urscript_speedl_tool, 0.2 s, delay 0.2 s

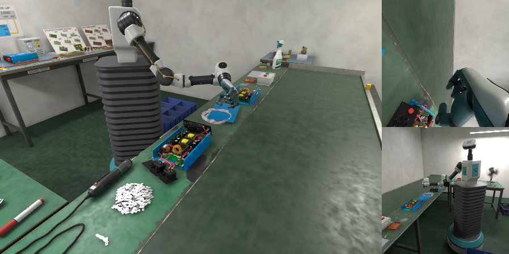R 156 424 967, -49 60 -63, 79 0 -61, 18, tips 17 23 106, 17 70 108, 6 43 74, -10 41 66, -21 39 59. Base. Camera 556, 0 48 88, 100 0 0

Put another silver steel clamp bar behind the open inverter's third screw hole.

speedl(in_tool([0.001, 0.001, 0.000, 0.00, 0.00, 0.00]), a=5)
rq_move(206)
set_thumb([0.000, 0.000, 0.000])
set_index([0.000, 0.000, 0.000])
set_middle([0.000, 0.000, 0.000])
set_ring([0.000, 0.000, 0.000])
set_little([0.000, 0.000, 0.000])
set_base([0.030, -0.009, 0.63])
